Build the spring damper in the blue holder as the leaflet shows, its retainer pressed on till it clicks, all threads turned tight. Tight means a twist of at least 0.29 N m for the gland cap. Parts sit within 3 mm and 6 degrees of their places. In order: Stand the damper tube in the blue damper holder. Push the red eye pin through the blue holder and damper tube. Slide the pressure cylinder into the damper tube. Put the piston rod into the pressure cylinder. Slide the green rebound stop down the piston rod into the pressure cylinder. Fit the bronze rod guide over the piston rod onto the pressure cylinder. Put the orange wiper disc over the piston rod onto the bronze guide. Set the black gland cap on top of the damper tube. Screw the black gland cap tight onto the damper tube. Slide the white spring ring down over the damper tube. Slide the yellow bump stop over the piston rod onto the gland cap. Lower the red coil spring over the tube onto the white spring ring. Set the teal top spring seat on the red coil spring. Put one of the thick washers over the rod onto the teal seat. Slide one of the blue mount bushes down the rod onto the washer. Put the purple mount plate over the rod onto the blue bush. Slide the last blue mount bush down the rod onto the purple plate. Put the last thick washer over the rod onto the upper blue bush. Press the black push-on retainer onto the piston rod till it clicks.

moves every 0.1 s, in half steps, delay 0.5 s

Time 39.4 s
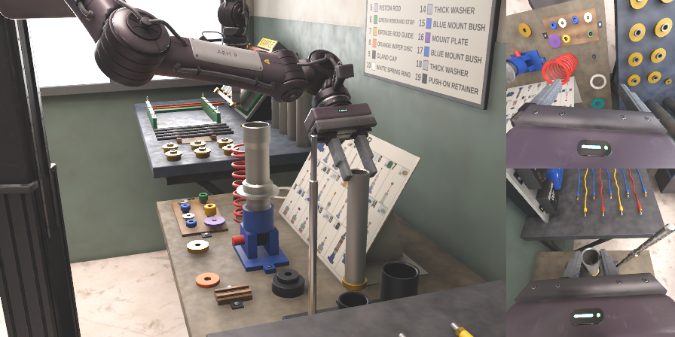C518 R540569461527570433407499462036e450516449 L484566607500600500500500600110e439469659

R502424582500466498500
R490422578500466498500
R478420574500466498500e510494506
R464420565500466498500e504496500
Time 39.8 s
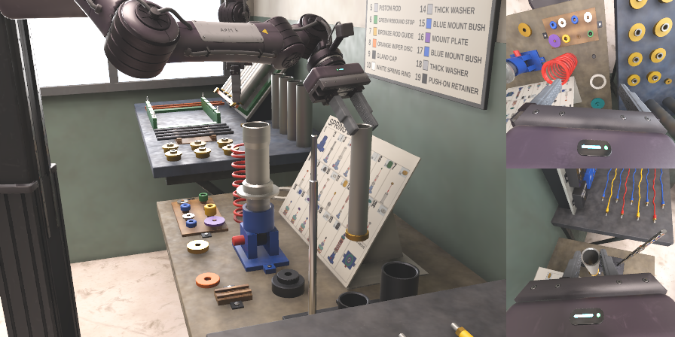C518 R545554480541570441418500442036e454514451 L484567607500600500500500600110e439469659

R453420557500466498500e496502498
R441422547500468498500e490506496
R433424540500470498500e488510496
R427428536500470498500e486514498
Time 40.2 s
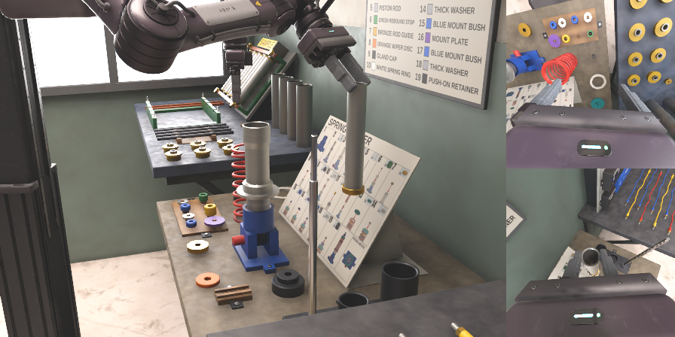C518 R543538498555570454436500423036e456513453 L484567607500600500500500600110e439469659

R421432534500468498500e484516502
R415444536500468498500e482518504
R409458540500468498500e480518506
R409478540500470498500e478518499
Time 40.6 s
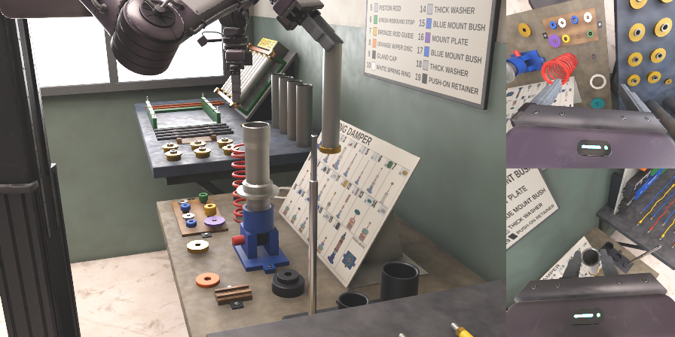C518 R531521510565570470458500409036e454514452 L484567607500600500500500600110e439468659

R415496538502472500500e476516493
R433508528500478500500e480510492
R454510519500486498500e486506492
R476506507e494504494
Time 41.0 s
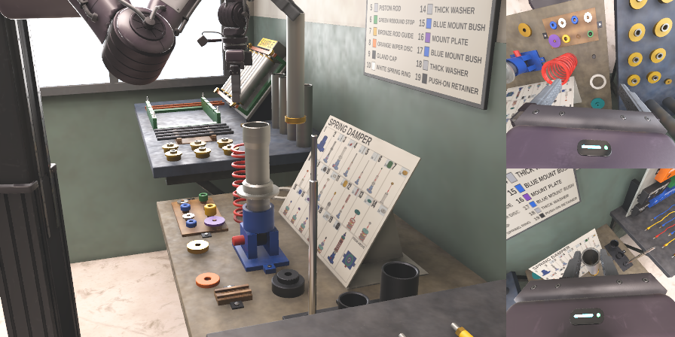C518 R513509519570570487482500402036e450518453 L484566607500600500500500600110e439468659

R490500502500498500500e498502500
Re500502502
hold
hold
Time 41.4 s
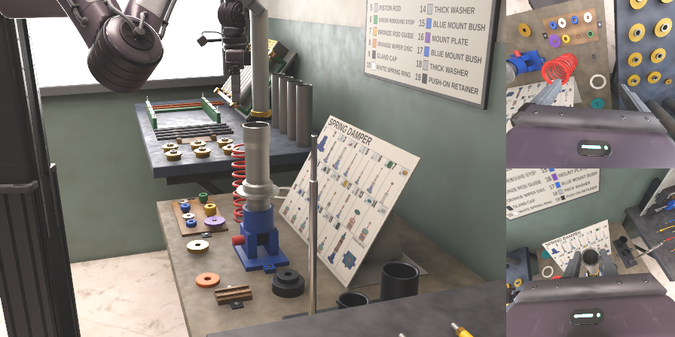C518 R499509526572569499499500400036e446520451 L484567607500600500500500600110e439468659

hold
hold
hold
R496510496
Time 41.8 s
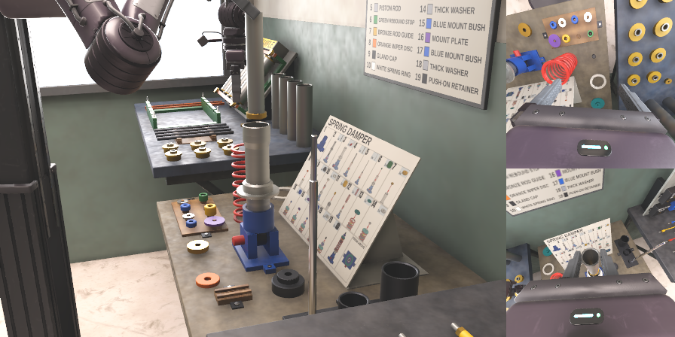C518 R498510526572570500500500400036e445520451 L484567607500600500500500600110e439469659

R496524496
R496530496
R496534496
R496544496
R494554498
R494552498
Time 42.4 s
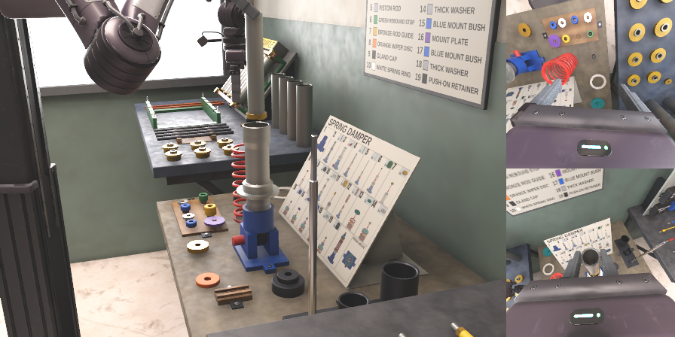C518 R498512526572569500500500400036e444520449 L484567608500600500500500600110e439469659

R496546498
R496542498
R496542498
R496550498
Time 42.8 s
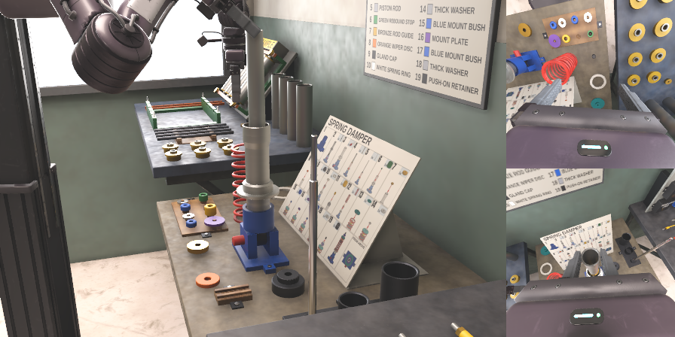C518 R498522526572569500500500400036e442517442 L484567607500600500500500600110e439469659

R496562498
R496568498
R494572500
R496570498
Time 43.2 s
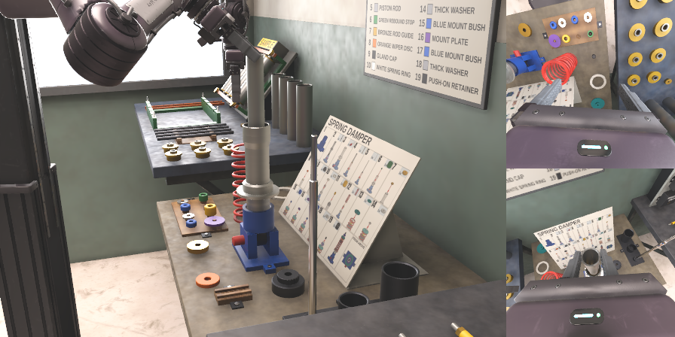C518 R498533526572569500499500400036e443514438 L484567607500600500500500600110e439469659

R496566498
R494552498
R494534498
R494514498
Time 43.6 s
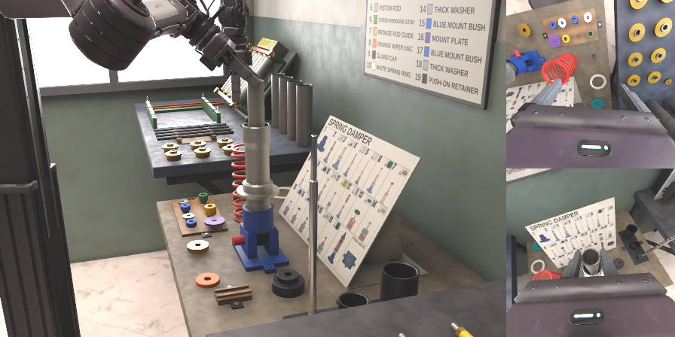C518 R498548526572569500499500400036e450506436 L484567607500600500500500600110e439469659

hold
hold
hold
hold
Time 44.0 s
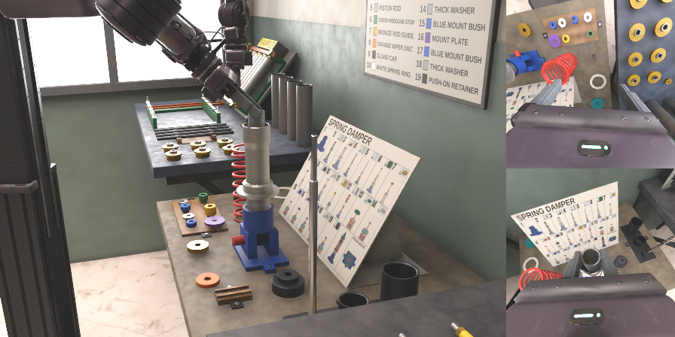C518 R498562526572569500500500400036e457500439 L484567607500600500500500600110e439468659

hold
R494498498
hold
hold
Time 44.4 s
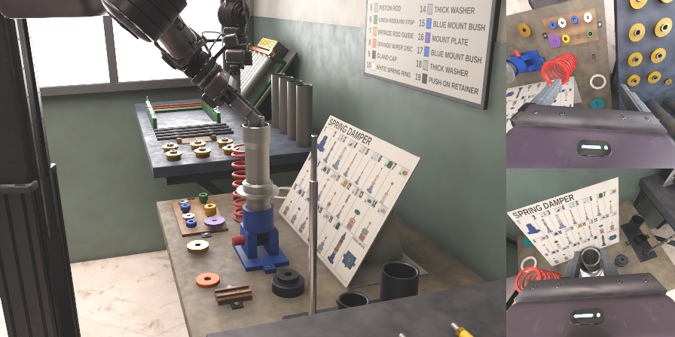C518 R498564526572569500500500400036e458500439 L484567607500600500500500600110e439468659

hold
R498498498500500500515
hold
hold
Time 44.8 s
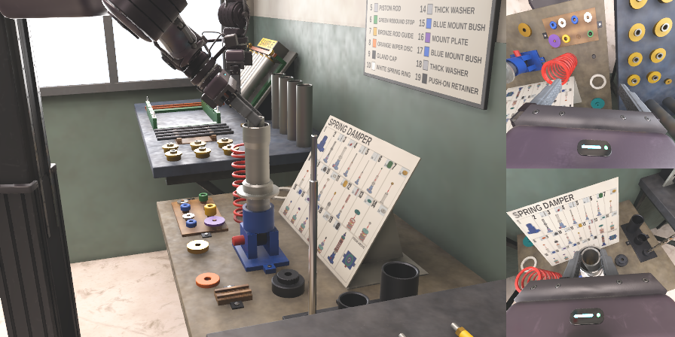C518 R498564526572569500500500400036e458500439 L484567607500600500500500600110e439468659

hold
hold
hold
R494498498
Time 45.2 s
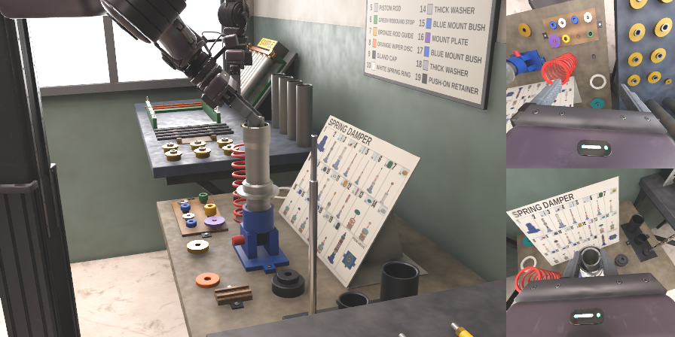C518 R498564526572570500499500400036e457501439 L484567607500600500500500600110e439468659

R480486498
R462472495
R444460485500502500500e494490484
R441456467500506500500e493480474
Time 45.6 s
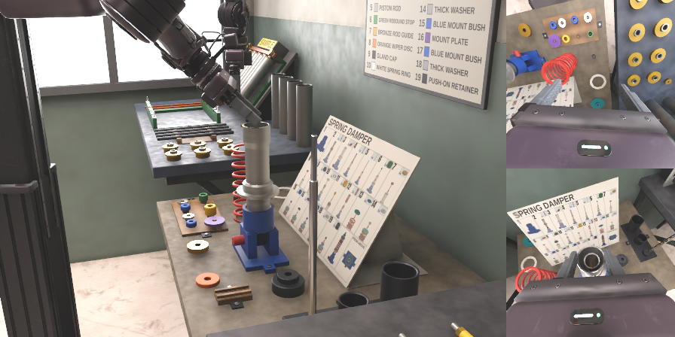C518 R498564526572569500499500400051e457500439 L484567607500600500500500600110e439468659

R470472433500512500500
R502494406500518500487
R521508394500520500500
R525512393500520500500
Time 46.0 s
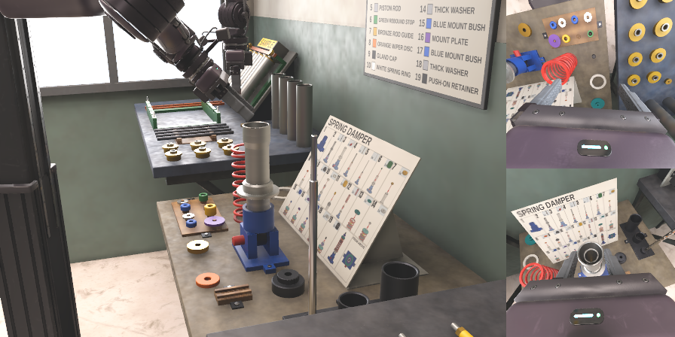C518 R490558525572570499499500400051e457499437 L484567607500600500500500600110e439468659

R525510393500520500500
R523510395500520500500
R522512397500520498500
R524516399500520498500
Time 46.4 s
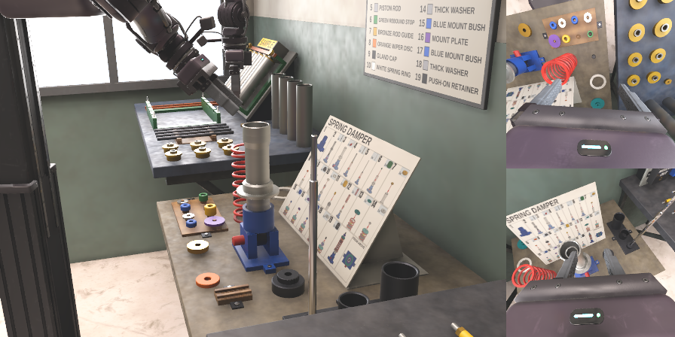C518 R489555507571570491487500401051e450491425 L484567607500600500500500600110e439468659

R530522403500522500500e433512474
R534530407498522500500e440528485
R538540419498520500500e472524497
R544542437500518500500e500524508
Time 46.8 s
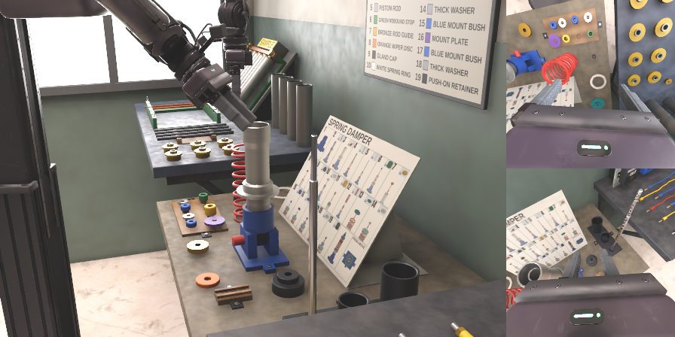C518 R495558483569570480472501404038e438482414 L484566607500600500500500600110e439468659

R535538461500514500500e510526512
R524528481500510500500e512522510
R510516492
hold
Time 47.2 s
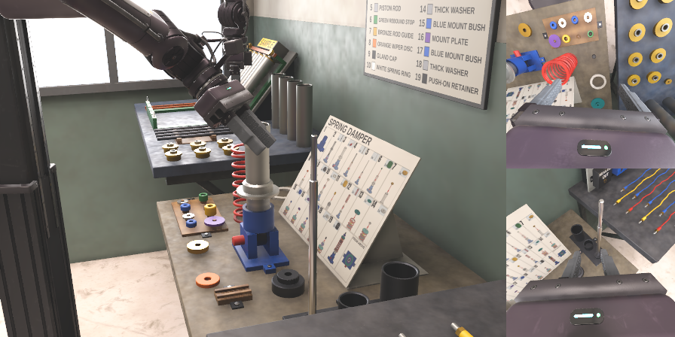C518 R503565463565569469457500410038e427485410 L484566607500600500500500600110e439469659

hold
hold
hold
hold
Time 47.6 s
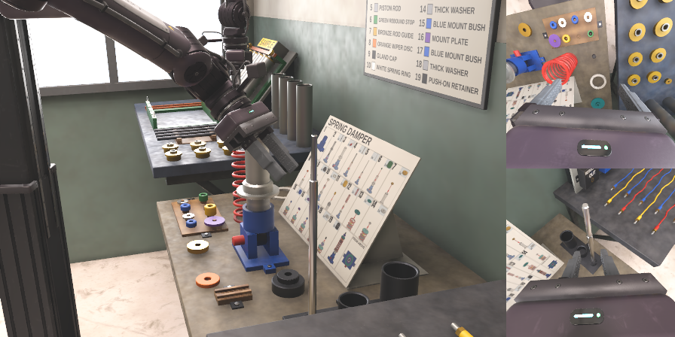C518 R509571457562570464450500413038e429489412 L484567607500600500500500600110e439469659

hold
hold
R498498502
hold
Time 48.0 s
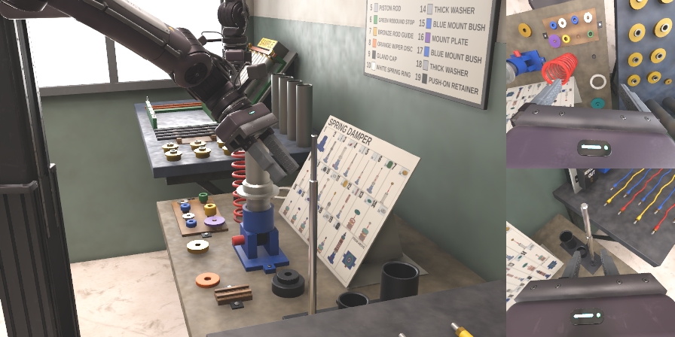C518 R509571457562570464450500413038e429489412 L484566607500600500500500600110e439469659

R498500502
hold
hold
hold
R508510492
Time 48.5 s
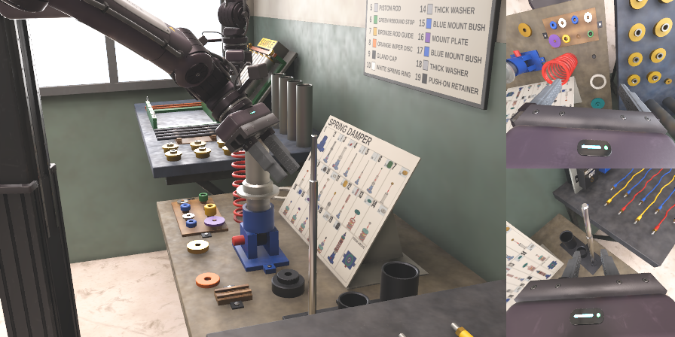C518 R509571457562570464450500413038e429489412 L484566607500600500500500600110e439469659

R520522486
R530528481
R537528477
R533520479
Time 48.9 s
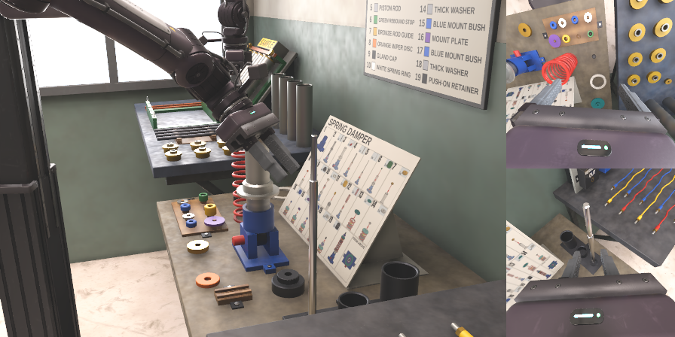C518 R509571457562570464450500413038e429489413 L484566607500600500500500600110e439469659

R524512485
R510504492
hold
hold
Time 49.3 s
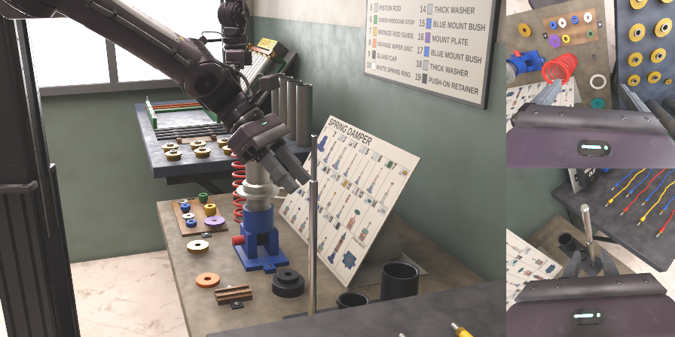C518 R516577453562570464450500413038e432491414 L484566607500600500500500600110e439469659

R498498500500500498462
hold
hold
hold
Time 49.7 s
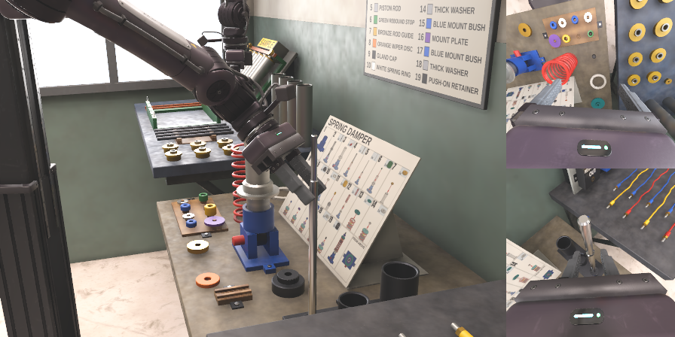C518 R520579451562570464450500413038e433492415 L484566607500600500500500600110e439469659

hold
hold
hold
hold
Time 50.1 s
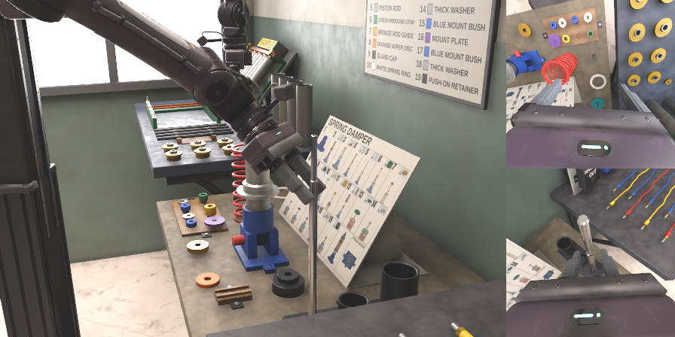C518 R520579451563569464450500413024e433492415 L484566607500600500500500600110e439469659

R498478500
R498456500500500500500
R498438500500496500500
R498430506500492498500
R511424524498482498500
R525424547498470498500
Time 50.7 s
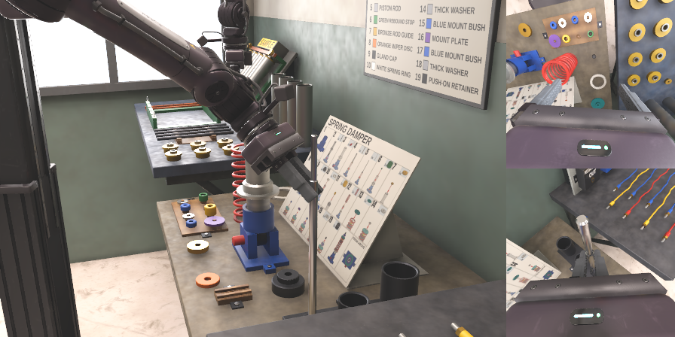C518 R520579451562569464450500413013e433491415 L484566607500600500500500600110e439469659

R534428565500466496500
R540432573500466496500
R540432577500464498500
R536430575500464498500
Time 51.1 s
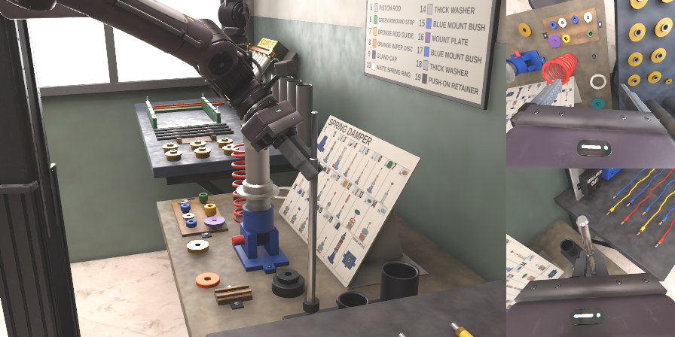C518 R520566452563570467454500411013e429487412 L484566607500600500500500600110e439469659

R530430573500466498500
R524430573502466498500
R514430568502464498500
R504432564500464498500
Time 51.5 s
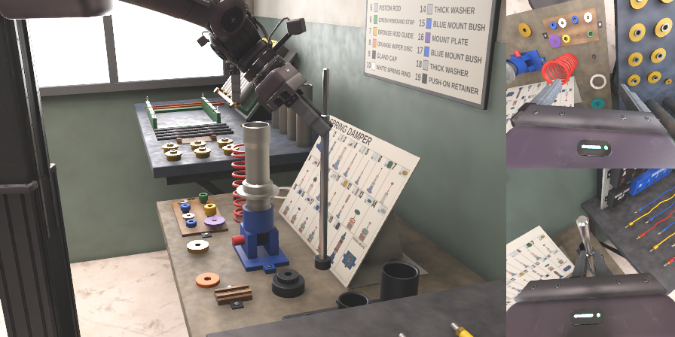C518 R528551466570570485479500402013e434485413 L484566607500600500500500600110e439469659

R492430564500464498500
R483428562500466498500
R471428557500466496500
R461428555502464496500e508478500
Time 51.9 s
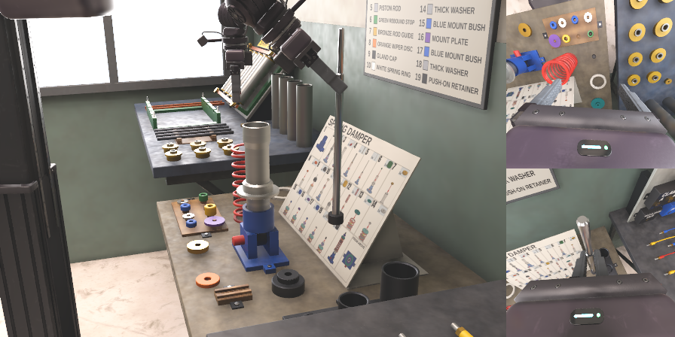C518 R535536482571570505506500400013e440484416 L484566607500600500500500600110e439469659

R449428551502464498500e506474498
R441426549500466498500e508474498
R437432551500466498500
R435438552500464498500
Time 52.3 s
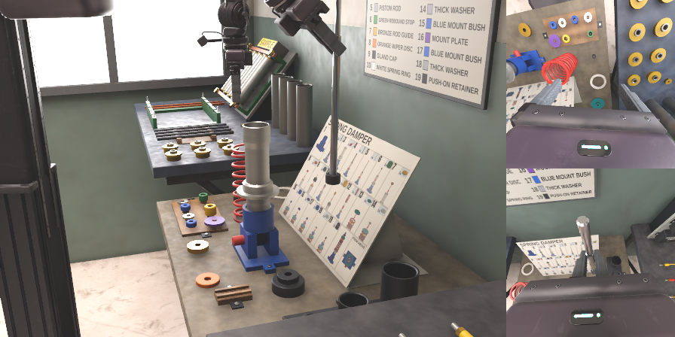C518 R533522496567570523533500406013e445481417 L484566607500600500500500600110e439469659

R431454552502464498500
R431468554502466498500
R431484552500468498500
R435496548500470498500
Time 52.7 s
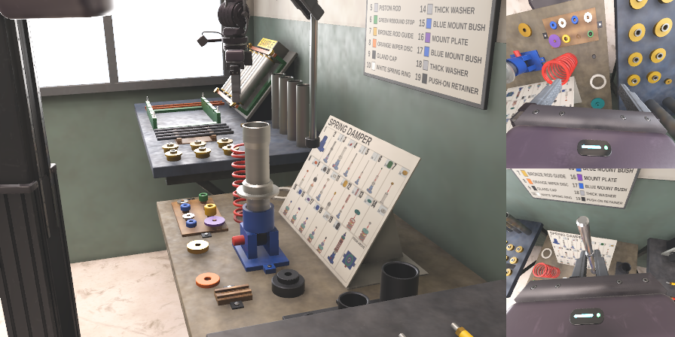C518 R522506508558570541557500418013e446475417 L484566607500600500500500600110e439469659

R447506537502476500500
R463508525502484500500
R480504512500492500500
hold
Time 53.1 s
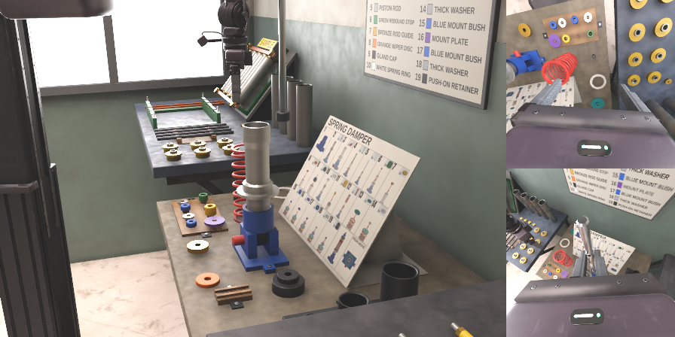C518 R507498520546570555577500436013e449474418 L484566607500600500500500600110e439469659

hold
hold
hold
hold
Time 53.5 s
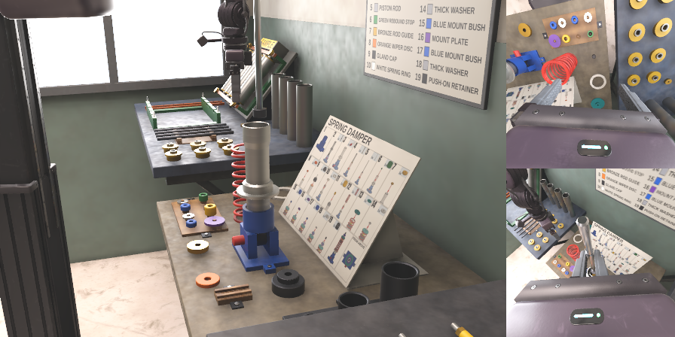C518 R498499528536570562586500449013e449475419 L484566607500600500500500600110e439469659

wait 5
R496496498
hold
hold
R492510494502500498500
R490524490
R492528492
R496526496
R498522498
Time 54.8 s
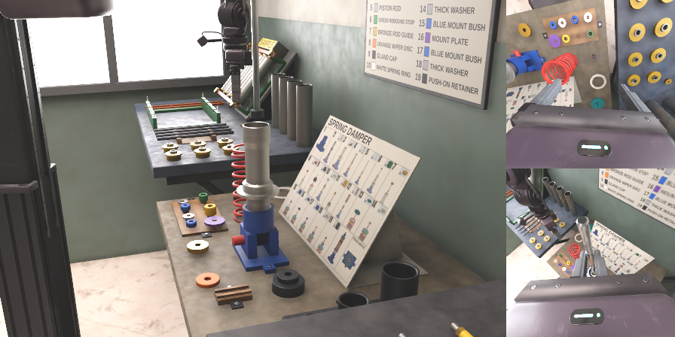C518 R497500528536570562586500450013e449475419 L484566607500600500500500600110e439469659

R498516498
R496512500
R496510500
R496504498
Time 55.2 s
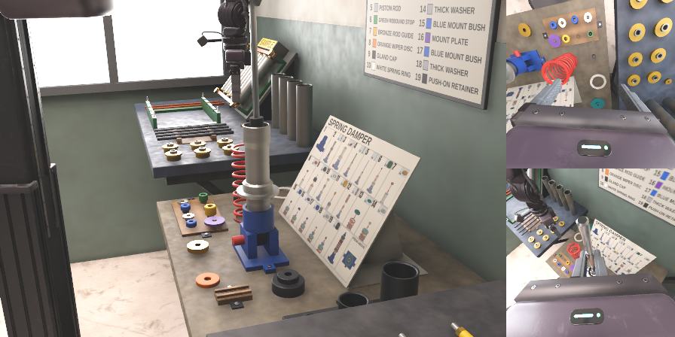C518 R497505526537569562586500450013e445478417 L484566607500600500500500600110e439469659

hold
hold
hold
R496516500
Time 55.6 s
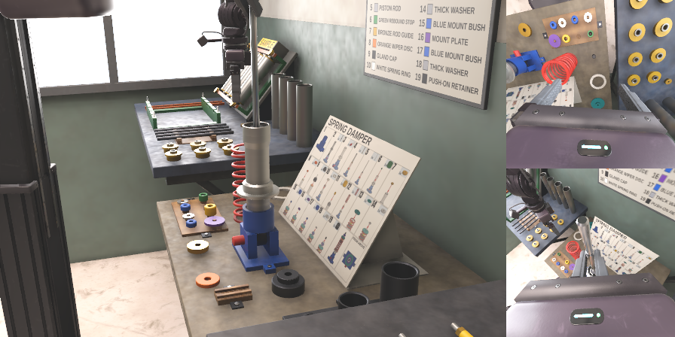C518 R497509526536569562586500450013e444479417 L484567607500600500500500600110e439469659

R498540500
R498558500
R498570500
R496578500
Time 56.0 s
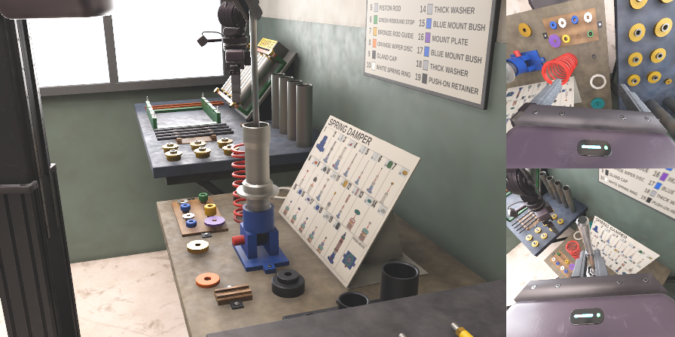C518 R497510526536569562586500450013e444479416 L484566607500600500500500600110e439469659

R496578500
R498578502
R498578502
R496576502e496522508
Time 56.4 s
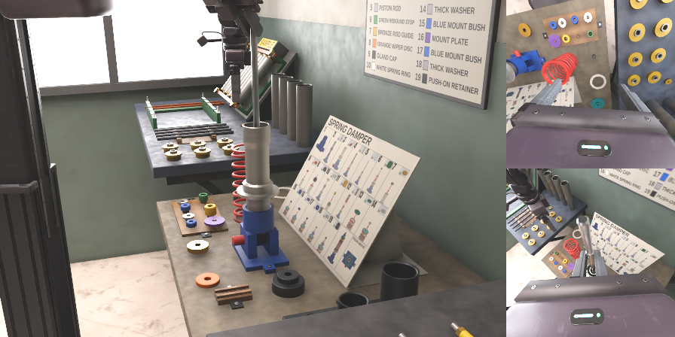C518 R497523527537569562586499450013e441484416 L484566607500600500500500600110e439469659

R496570500
R496556500
R496542500
R496532500
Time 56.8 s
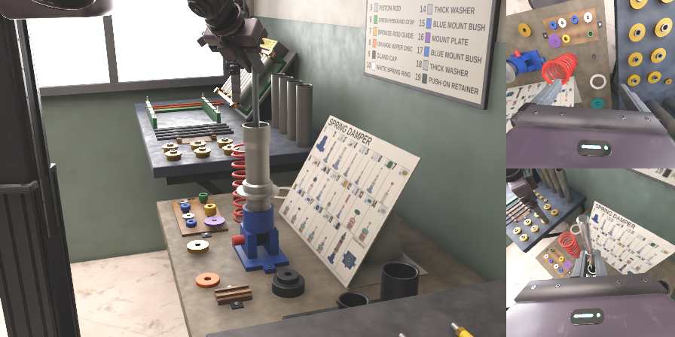C518 R497541527537569562586499450013e437491417 L484566607500600500500500600110e439469659

R496524498
R496510500
hold
hold
